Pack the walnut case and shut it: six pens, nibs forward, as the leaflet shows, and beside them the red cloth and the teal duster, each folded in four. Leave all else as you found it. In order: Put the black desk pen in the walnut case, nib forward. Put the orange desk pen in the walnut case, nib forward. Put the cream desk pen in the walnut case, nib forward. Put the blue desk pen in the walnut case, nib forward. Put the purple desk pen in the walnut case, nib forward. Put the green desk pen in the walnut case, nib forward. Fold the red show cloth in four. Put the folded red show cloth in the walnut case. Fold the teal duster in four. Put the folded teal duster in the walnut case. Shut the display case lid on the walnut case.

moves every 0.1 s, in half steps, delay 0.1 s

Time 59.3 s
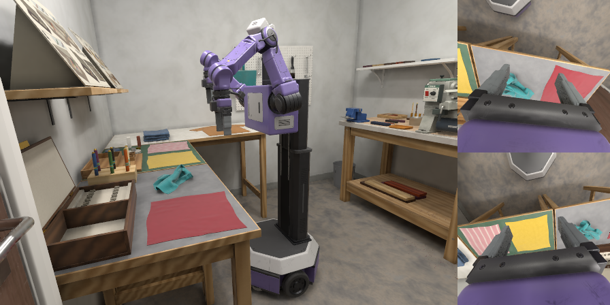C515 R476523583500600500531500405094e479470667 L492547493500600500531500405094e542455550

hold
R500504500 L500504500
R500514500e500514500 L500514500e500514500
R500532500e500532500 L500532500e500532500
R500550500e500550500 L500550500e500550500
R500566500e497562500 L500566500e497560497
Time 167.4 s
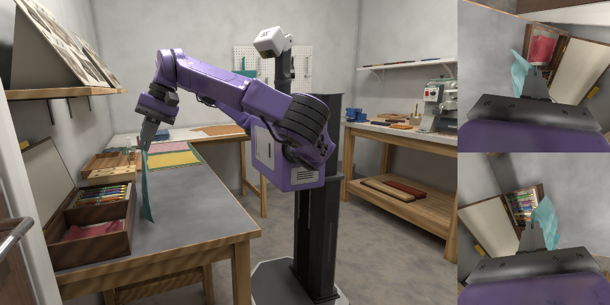C515 R427536450457589486585545527003e476508535 L443537400457589486415455472003e536521374

R497498500
hold
hold
hold
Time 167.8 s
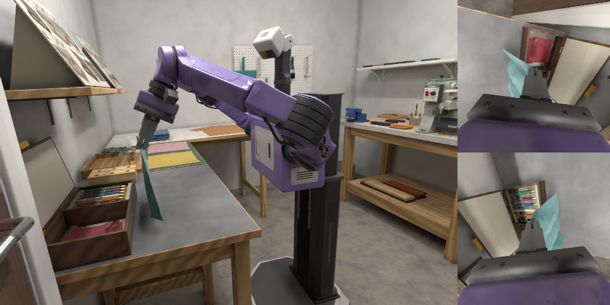C515 R427536450457589485585545528003e476509535 L443536399457589486415455473003e536521374

hold
hold
hold
hold
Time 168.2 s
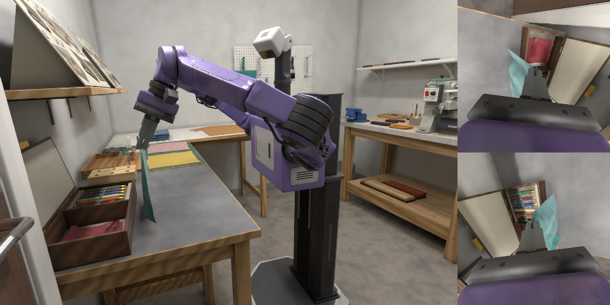C515 R427536450457589485585545528003e476509535 L443536399457589486415454473003e536521374

hold
hold
hold
hold
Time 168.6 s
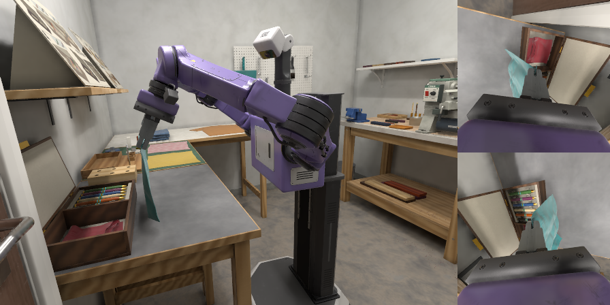C515 R427536450457589485585545528003e476509535 L443536399457589486415454473003e536521374

hold
hold
hold
hold
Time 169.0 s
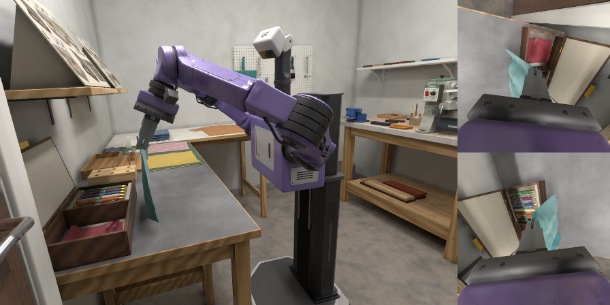C515 R427536450457589485585545528003e476509535 L443536399457589486415454473003e536521374

hold
hold
hold
hold
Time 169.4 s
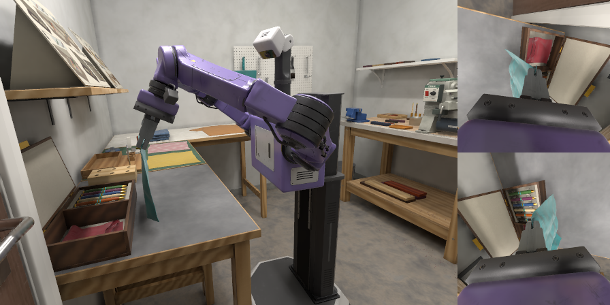C515 R427536450457589485585545528003e476509535 L443536399457589486415454473003e536521374

hold
hold
hold
hold
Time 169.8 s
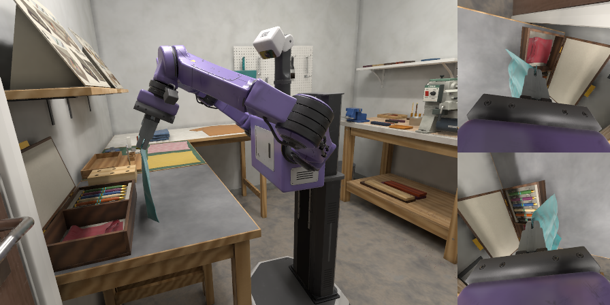C515 R427536450457589485585545528003e476509535 L443536399457589486415454473003e536521374

hold
hold
R503506506502502496500 L506508503502498493500
R508514509503502489500 L513516505505498487500
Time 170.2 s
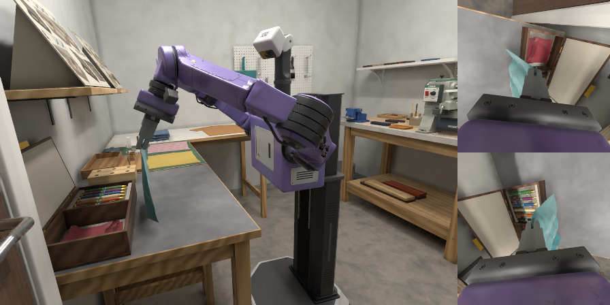C515 R428536450458589486585545528003e476509535 L444536399458590486415455473003e536521374

R523530514508502476500 L528532510508498476500
R539548521513502467500 L545548513510498466500
R564572528513502461500 L568570521512498459500
R586590535514502460500 L591588528513498458500e522516483
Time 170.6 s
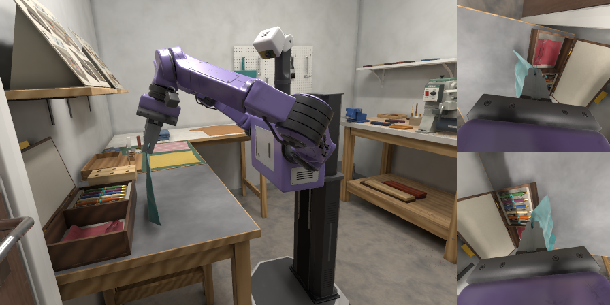C515 R434543452472595490591530530003e476510534 L450543401472595491409470471003e536521374

R603602541513502461500 L608600534513498461500
R613608543513502464500e477514549 L617606536511498465500
R618608543511502468500e477516549 L622608538510498466500
R618608543511502471500e478518544 L622608538507500469500
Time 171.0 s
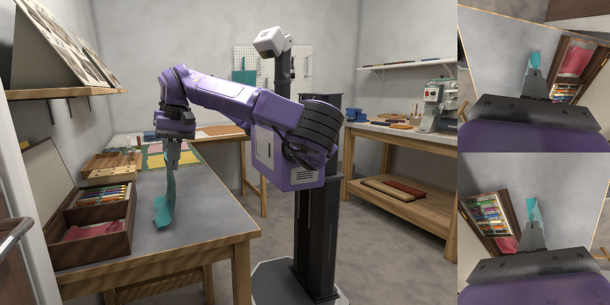C515 R448557456487599495594514531003e472511541 L464556406486599496406486469003e543525370

R616604543510502475500e483516540 L619604538507500472500
R613600543508502479500e486514538 L616598538507500478500
R609592542e489512532 L612590536
R600582538505502490500e492508529 L603580533
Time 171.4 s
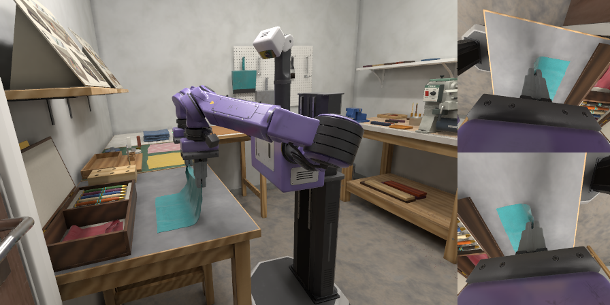C515 R466573462498600498595503531003e470513547 L483573412498600500405498469003e551532366

R582566533e495506521 L585564528
R563548527e497504514 L563548521
R537530517 L539530513
hold
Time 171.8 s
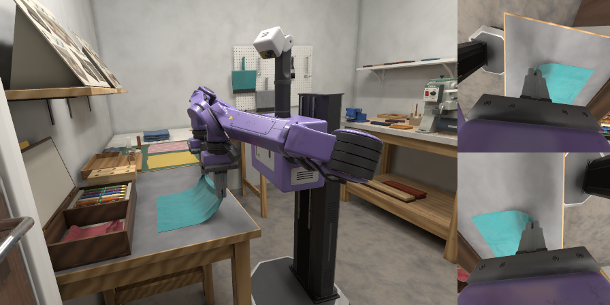C515 R475580465499600499595501531003e469514549 L492580415499600500405499469003e557538364

hold
hold
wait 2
R489500502 L489498497
R475496499 L471494492499500499500
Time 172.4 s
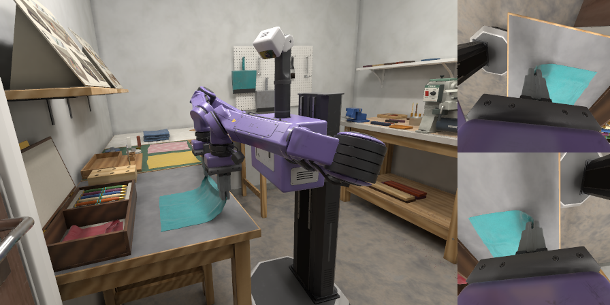C515 R476580466500600499595501531003e469514549 L493580415499600500405499469003e558538363

R451488494503504500500 L441486483499502499500
R427486488501506499500 L415484478
R407490482e491518481 L395488471499504499500
R395500480501506499500e485528475 L385500470
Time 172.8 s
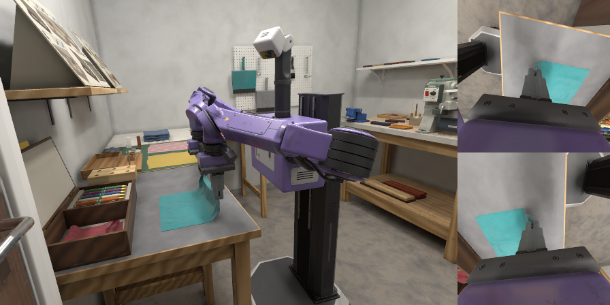C515 R468578464500600499595500530003e469515547 L483578413500600500404500471003e551534365

R391518478e482538468 L383518467
R389534477e480546464 L387534468
R398548477501504501500e482548462 L398548469500500500500
R409558480e482552462 L411556473
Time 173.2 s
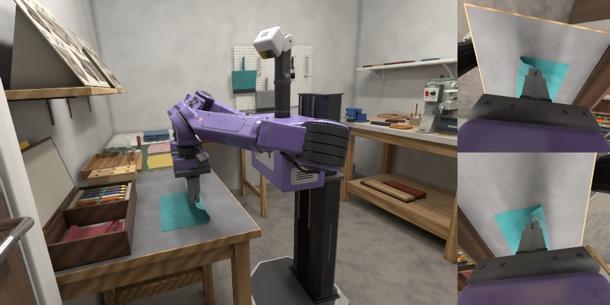C515 R454580460501600500596499529003e466521542 L468580409501600500404501472003e539532368

R428564487 L430562480
R447566492 L448564485
R463558498 L465558489
R475548499501502501525 L476546492499500501525
